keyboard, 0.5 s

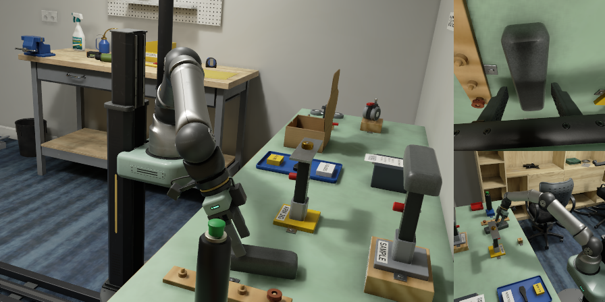R 64 464 819, 47 88 -7, 15 0 99, 66. Base. Camera 520, 2 32 95, 100 -7 0

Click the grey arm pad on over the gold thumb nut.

> d16 f33 s2
